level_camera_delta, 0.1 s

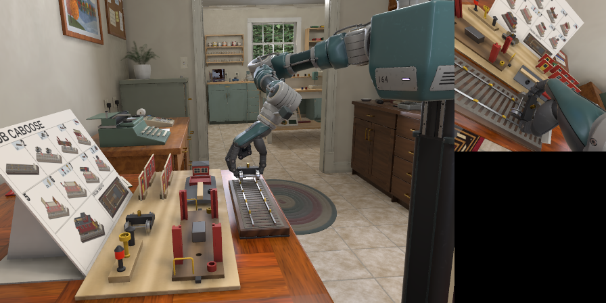R 51 275 926, 1 100 0, -100 1 -7, 54, tips 15 13 124, 24 82 125, 6 82 125, -10 42 56, -22 42 51. Base. Camera 358, -1 23 97, 100 3 0

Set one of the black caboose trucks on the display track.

R507512503500500499485t501518498i499492499m500490498r500500500l500500500 B500500500
